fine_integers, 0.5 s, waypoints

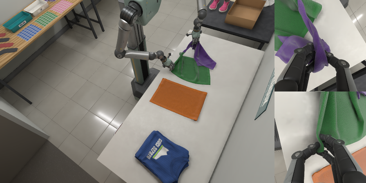R 364 -91 848, 38 28 -88, 92 -1 40, 1, tips 0 -9 143, 23 5 148, 0 9 149, -23 -7 141. L 437 230 946, -2 -1 -100, -67 75 0, 3, tips 0 11 144, 23 -12 151, 0 -9 149, -23 7 143. Base. Camera 885 -1110 2266, -40 37 -84, 82 56 -14
36377,-9069,84829,20488,21409,7307,51,0,-887,14286,2303,477,14832,0,934,14879,-2303,-722,14122,43731,22975,94579,11106,-29139,57,276,0,1133,14397,2303,-1245,15102,0,-913,14856,-2303,696,14271,0,0,0

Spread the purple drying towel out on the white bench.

36395,-8884,84950,20485,21420,7347,0,0,892,13218,2303,-1209,13985,0,-937,14034,-2303,-768,14098,43881,23542,94858,11094,-29129,96,0,0,-931,13231,2303,1216,13980,0,930,14038,-2303,1111,14049,-8,-8,1
